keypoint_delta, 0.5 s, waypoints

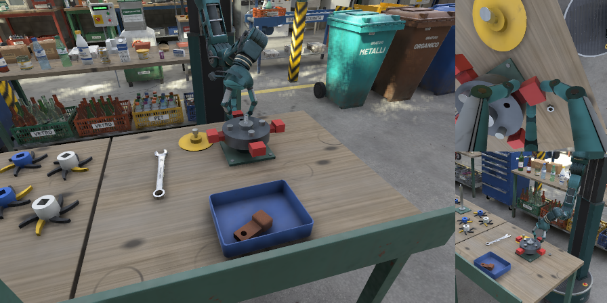R 22 394 807, -5 99 -12, 72 12 68, 43, tips 0 -31 152, 23 13 152, -27 16 153. Base. Camera 478, -2 57 82, 100 3 0

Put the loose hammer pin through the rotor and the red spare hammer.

R500501500488497489512501512t500494501i510506500m495503500 B500500500
